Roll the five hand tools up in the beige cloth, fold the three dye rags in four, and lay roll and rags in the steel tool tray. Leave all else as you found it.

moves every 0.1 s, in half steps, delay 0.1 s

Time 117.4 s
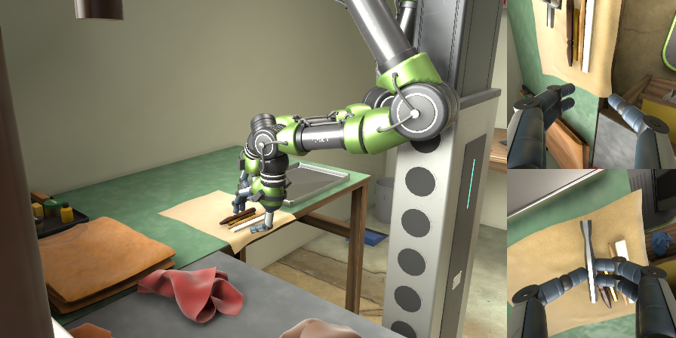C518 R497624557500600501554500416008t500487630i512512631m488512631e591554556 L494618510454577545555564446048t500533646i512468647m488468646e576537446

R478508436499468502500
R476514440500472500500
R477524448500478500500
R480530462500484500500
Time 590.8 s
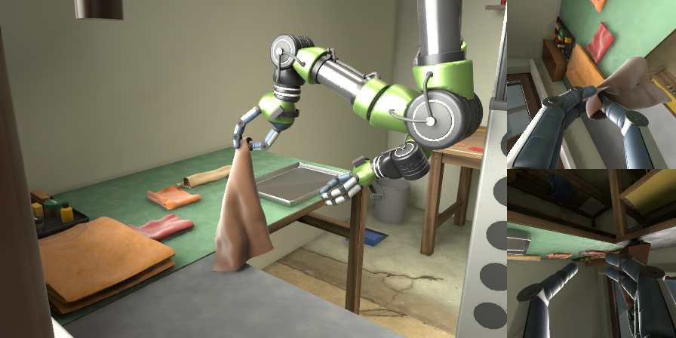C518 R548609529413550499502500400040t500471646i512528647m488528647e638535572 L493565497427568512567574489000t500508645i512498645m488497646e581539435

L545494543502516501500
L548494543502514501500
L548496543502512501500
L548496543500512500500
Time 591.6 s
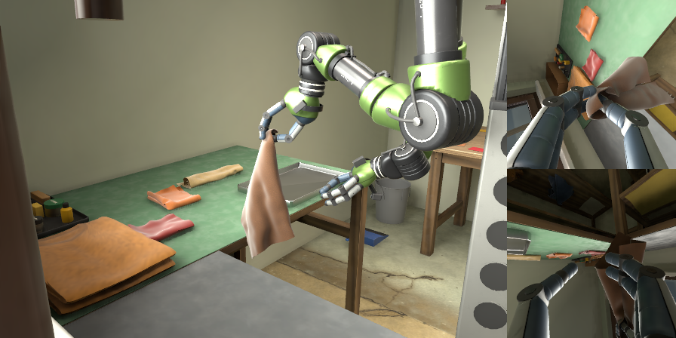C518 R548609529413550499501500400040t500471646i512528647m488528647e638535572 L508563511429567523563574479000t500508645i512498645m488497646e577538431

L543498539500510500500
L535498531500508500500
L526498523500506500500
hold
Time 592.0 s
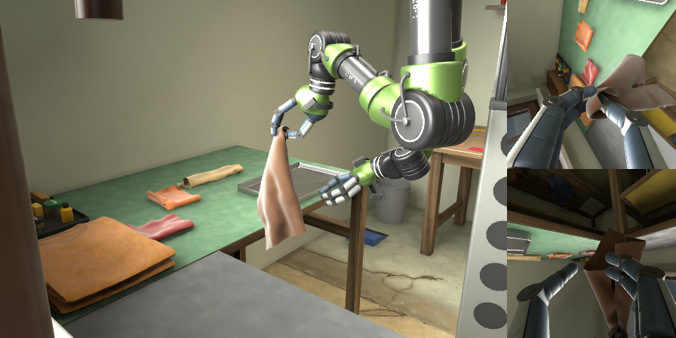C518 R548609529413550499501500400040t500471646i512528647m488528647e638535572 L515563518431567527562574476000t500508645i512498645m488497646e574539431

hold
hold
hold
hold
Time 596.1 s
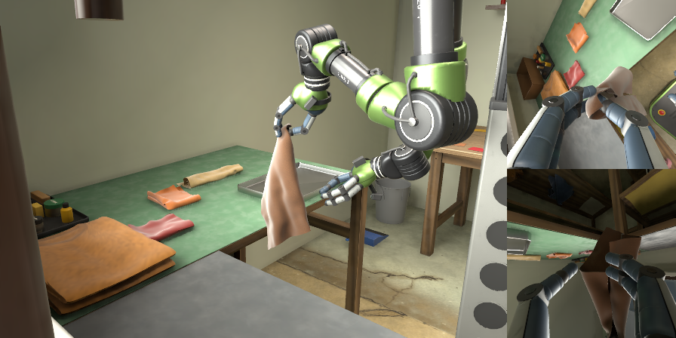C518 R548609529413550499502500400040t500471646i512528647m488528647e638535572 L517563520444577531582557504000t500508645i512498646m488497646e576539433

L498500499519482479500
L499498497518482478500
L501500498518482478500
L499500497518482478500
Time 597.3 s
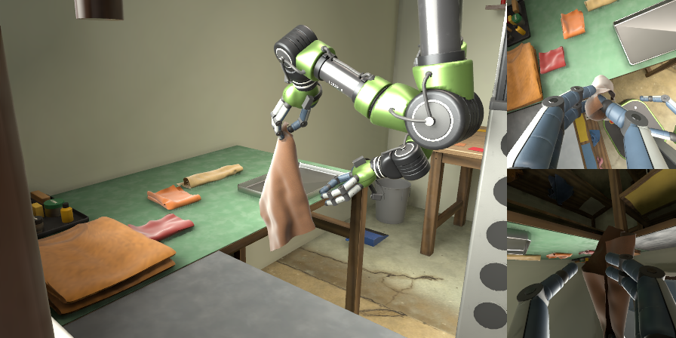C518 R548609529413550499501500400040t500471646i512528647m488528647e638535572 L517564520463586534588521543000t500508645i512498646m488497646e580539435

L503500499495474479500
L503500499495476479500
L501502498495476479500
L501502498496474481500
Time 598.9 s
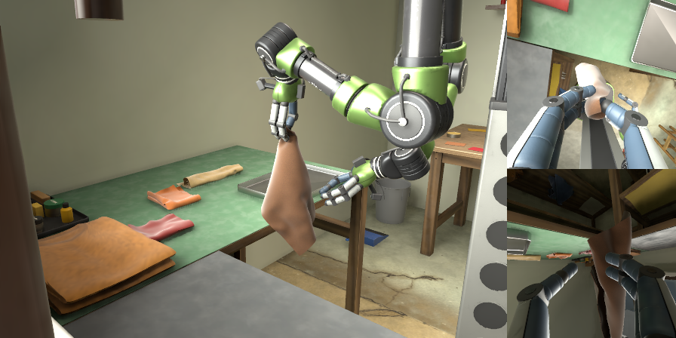C518 R548609529413550499501500400040t500471646i512528647m488528647e638535572 L517565519491599511557495582000t500507644i512497646m488497646e572540444

hold
hold
hold
hold
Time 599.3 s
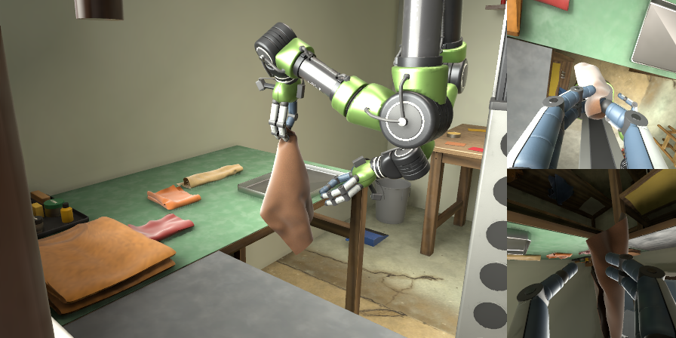C518 R548609529413550499501500400040t500471646i512528647m488528647e638535572 L517565519492599511556495582000t500507644i512497646m488497646e572540444

hold
hold
hold
hold
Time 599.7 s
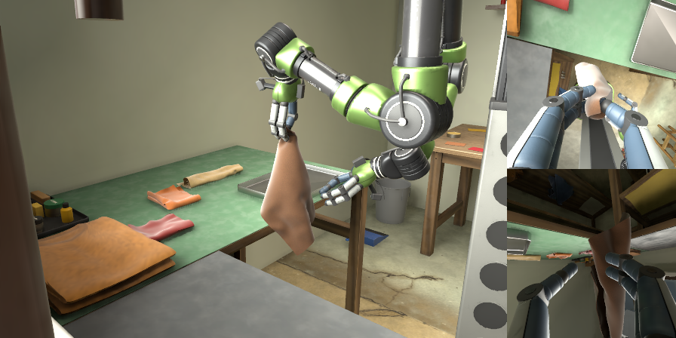C518 R548609529413550499502500400040t500471646i512528647m488528647e638535572 L517565519492599511556495582000t500507644i512497646m488497646e572540444

hold
hold
hold
hold
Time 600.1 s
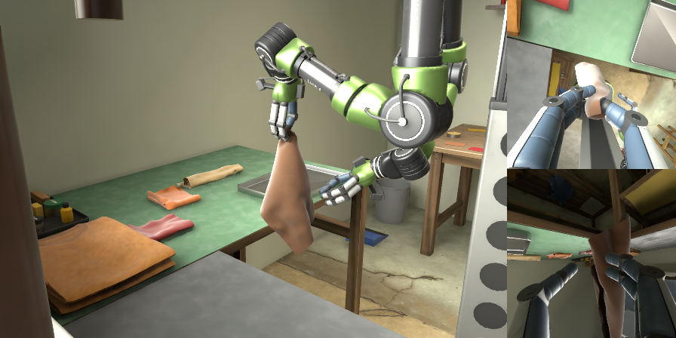C518 R548609529413550499502500400040t500471646i512528647m488528647e638535572 L517565519492599511556495582000t500507644i512497646m488497646e572540444

hold
hold
hold
hold
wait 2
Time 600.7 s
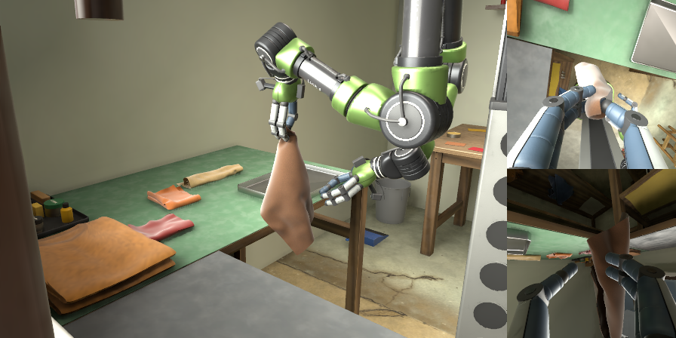C518 R548609529413550499502500400040t500471646i512528647m488528647e638535572 L517565519492599511556495582000t500507644i512497646m488497646e572540444

hold
hold
hold
hold
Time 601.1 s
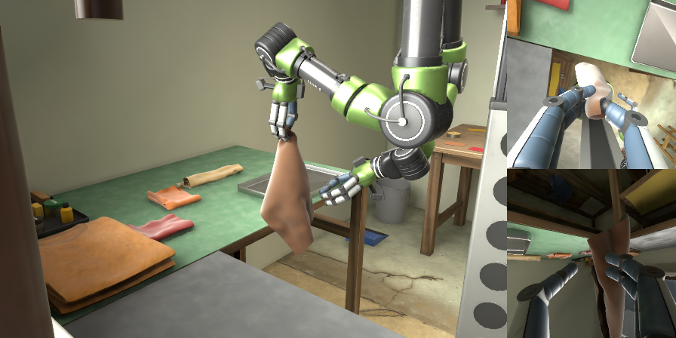C518 R548609529413550499502500400040t500471646i512528647m488528647e638535572 L517565519492599511556495582000t500507644i512497646m488497646e572540444

hold
hold
hold
hold
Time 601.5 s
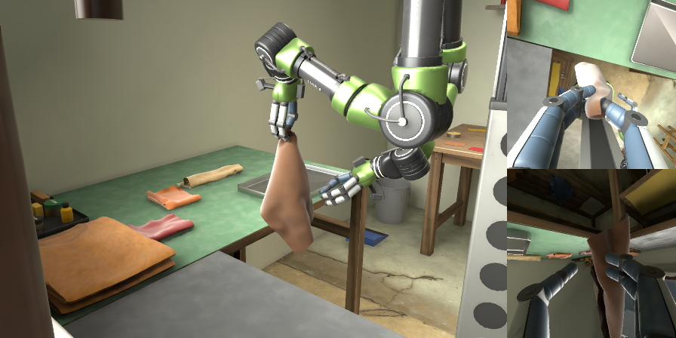C518 R548609529413550499502500400040t500471646i512528647m488528647e638535572 L517565519492599511556495582000t500507644i512497646m488497646e572540444

hold
hold
hold
hold
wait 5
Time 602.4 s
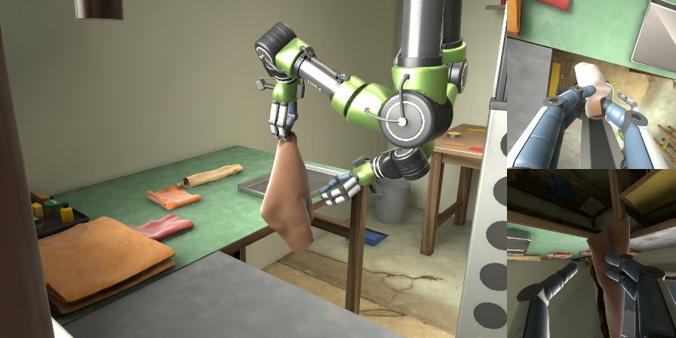C518 R548609529413550499502500400040t500471646i512528647m488528647e638535572 L517565519492599511556495582000t500507644i512497646m488497646e572540444

hold
hold
hold
hold
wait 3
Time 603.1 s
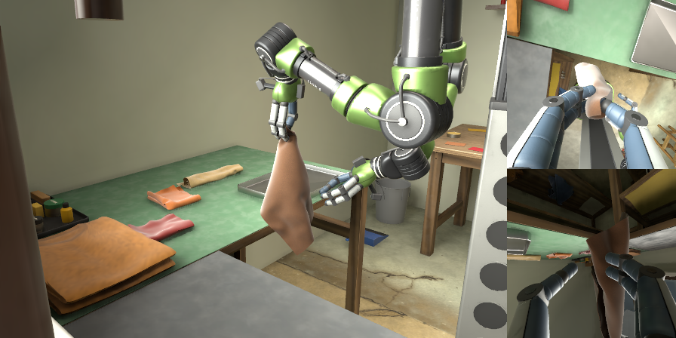C518 R548609529413550499502500400040t500471646i512528647m488528647e638535572 L517565519492599511556495582000t500507644i512497646m488497646e572540444

hold
hold
hold
hold
hold
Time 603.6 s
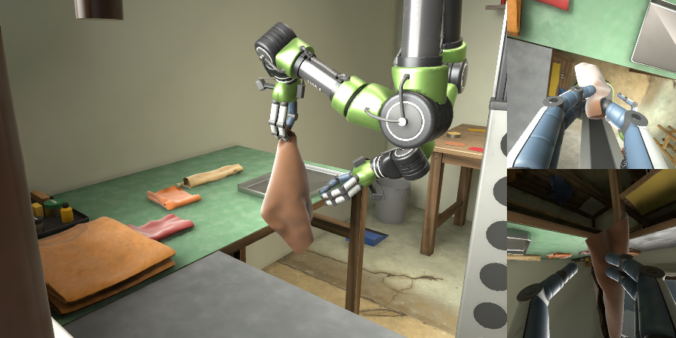C518 R548609529413550499502500400040t500471646i512528647m488528647e638535572 L517565519492599511556495582000t500507644i512497646m488497646e572540444

hold
hold
hold
hold
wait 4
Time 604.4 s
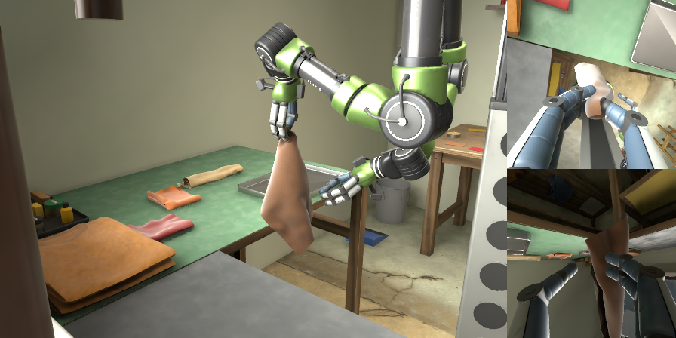C518 R548609529413550499502500400040t500471646i512528647m488528647e638535572 L517565519492599511556495582000t500507644i512497646m488497646e572540444

hold
hold
hold
hold
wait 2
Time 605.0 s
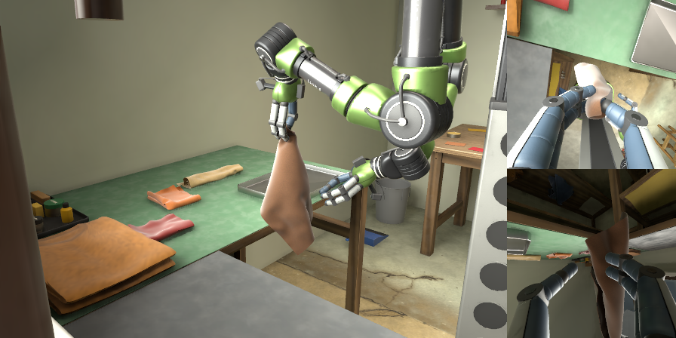C518 R548609529413550499502500400040t500471646i512528647m488528647e638535572 L517565519492599511556495582000t500507644i512498646m488497646e572540444

hold
hold
hold
hold
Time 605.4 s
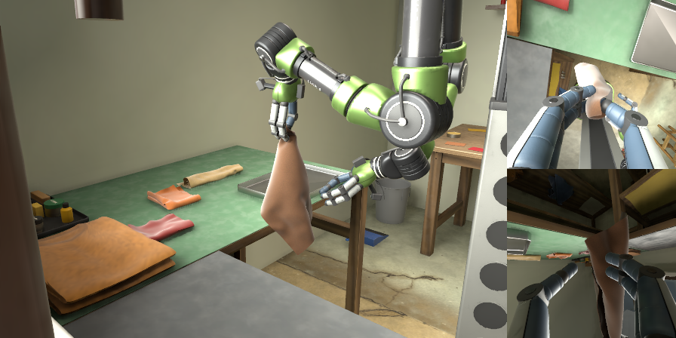C518 R548609529413550499502500400040t500471646i512528647m488528647e638535572 L517565519492599511556495582000t500507644i512498646m488497646e572540444

hold
R499498502500496500500t500498500i500502500m500502500
R494496505500490500500
R487494513500480500500
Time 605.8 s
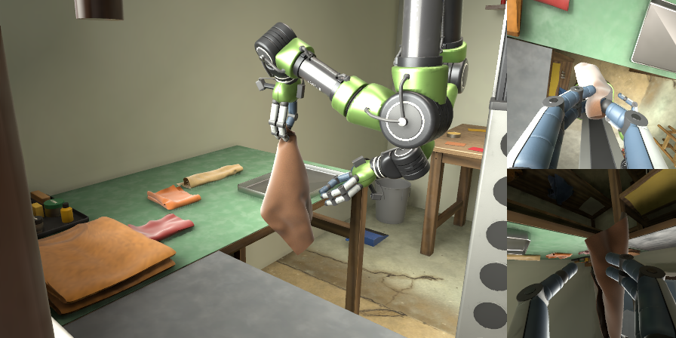C518 R548609529413550498503500400042t500470646i512529647m488529647e639535572 L517565519492599511556495582000t500507644i512498646m488497646e572540444

R479492517500470500500
R475490522500462500500
R471490524499456502500
R473488525499454502500
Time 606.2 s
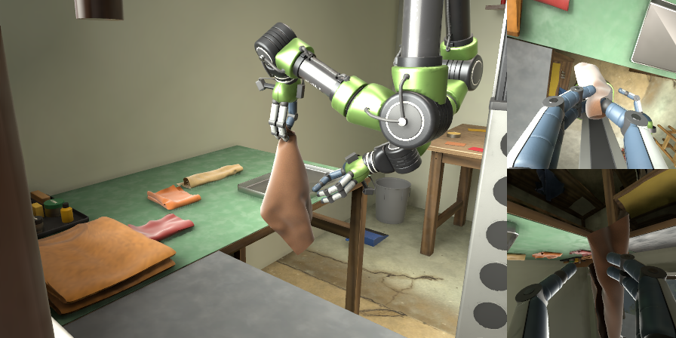C518 R544608532415550483519500402044t500469646i512530647m488530647e647533571 L517565519492599511556495582000t500507644i512498646m488497646e572540444

R471488524501456503500
R472488522502456501500
R474488521502458501500
R479492517502466501500
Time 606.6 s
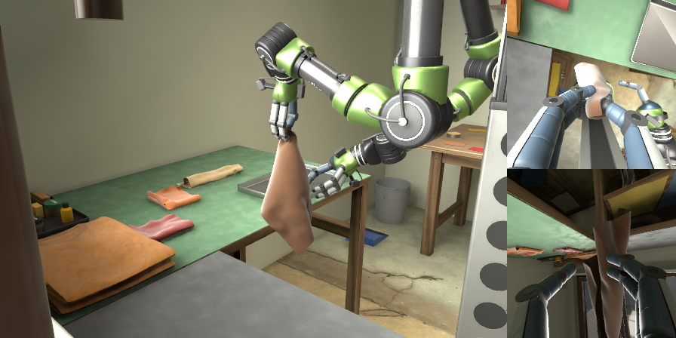C518 R539606536421549463543501410044t500469646i512530647m488530647e661531555 L518565519492599511556495582000t500507644i512498646m488497646e572540444

R488498514500476500500
R496504509499486497500
hold
hold
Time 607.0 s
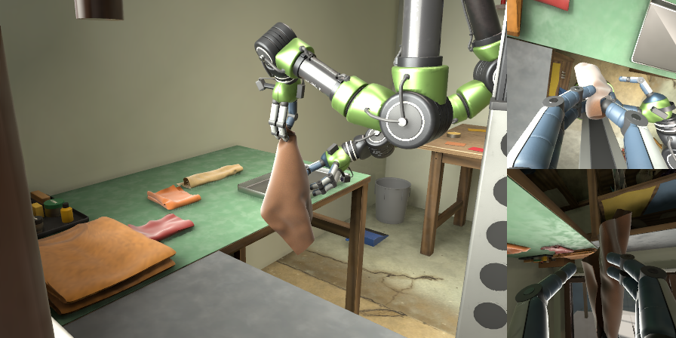C518 R537606537427550453555501416044t500469646i512530647m488530647e660532541 L517565519492599511556495582000t500507644i512498646m488497646e572540444

R502500501
R502500501500500500500
hold
hold
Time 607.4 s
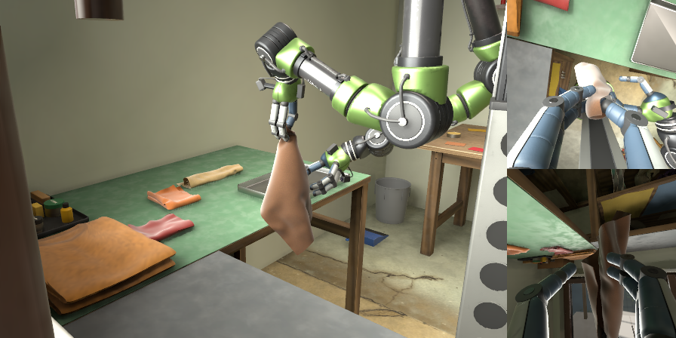C518 R537606538428550452555500417044t500469646i512530647m488530647e659532540 L517565519492599511556495582000t500507644i512498646m488497646e572540444

hold
hold
hold
hold
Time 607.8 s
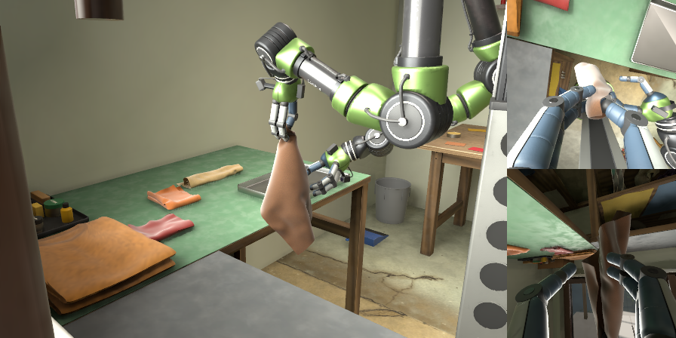C518 R537606538428550452555500417044t500469646i512530647m488530647e659532540 L517565519492599511556495582000t500507644i512498646m488497646e572540444

hold
hold
hold
hold
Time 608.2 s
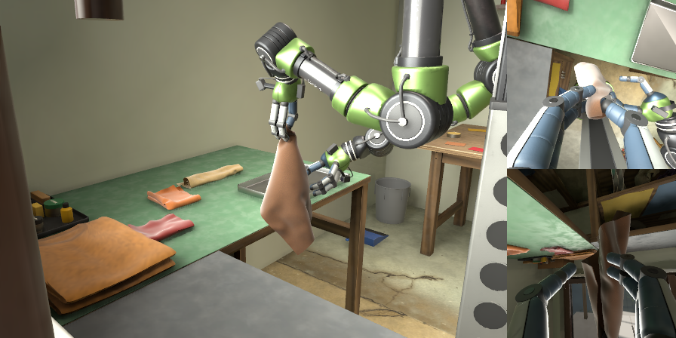C518 R537606538428550452555500417044t500469646i512530647m488530647e659532540 L517565519492599511556495582000t500507644i512498646m488497646e572540444

hold
hold
hold
hold
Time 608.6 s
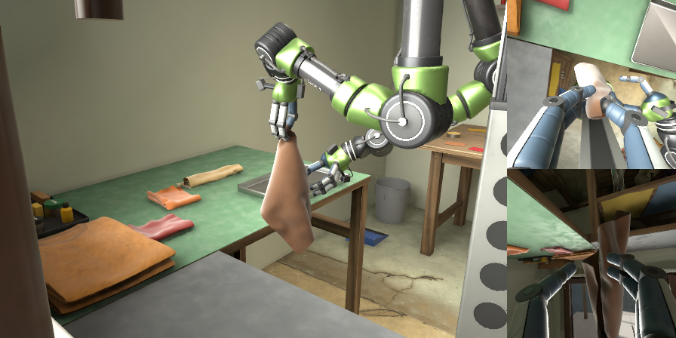C518 R537606538428550452555500417044t500469646i512530647m488530647e659532540 L517565519492599511556495582000t500507644i512498646m488497646e572540444

hold
hold
hold
hold
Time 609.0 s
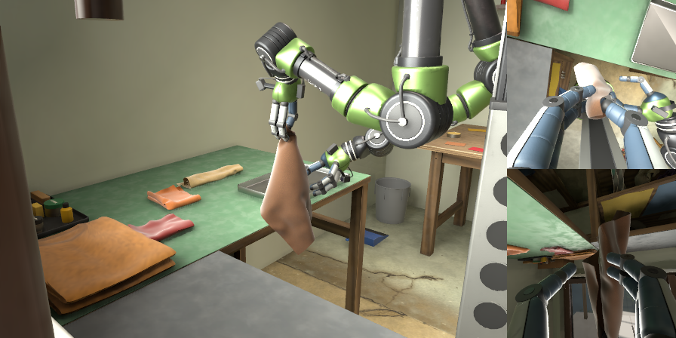C518 R537606538428550452555500417044t500469646i512530647m488530647e659532540 L517565519492599511556495582000t500507644i512498646m488497646e572540444

hold
hold
hold
hold
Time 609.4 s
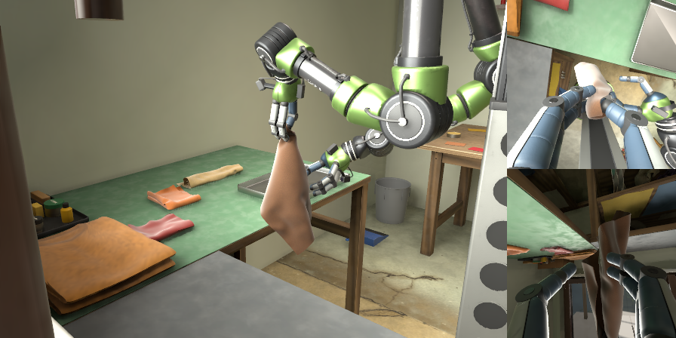C518 R537606538428550452555500417044t500469646i512530647m488530647e659532540 L517565519492599511556495582000t500507644i512498646m488497646e572540444

hold
hold
hold
hold
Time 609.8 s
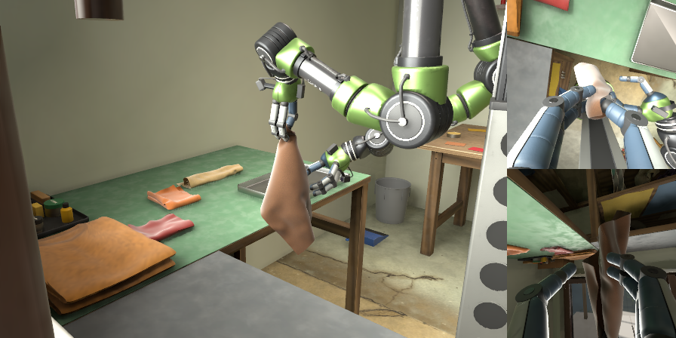C518 R537606538428550452555500417044t500469646i512530647m488530647e659532540 L517565519492599511556495582000t500507644i512498646m488497646e572540444

hold
hold
hold
hold
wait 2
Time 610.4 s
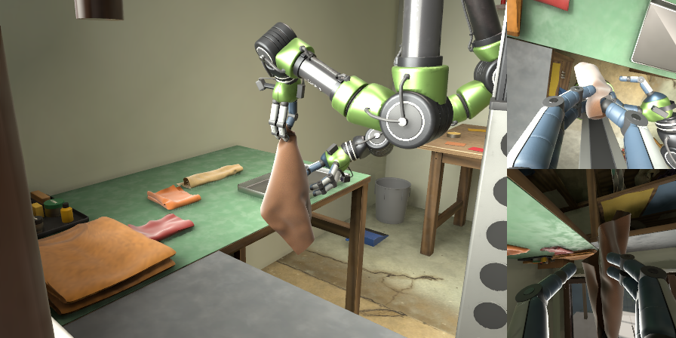C518 R537606538428550452555500417044t500469646i512530647m488530647e659532540 L517565519492599511556495582000t500507644i512498646m488497646e572540444

hold
hold
hold
hold
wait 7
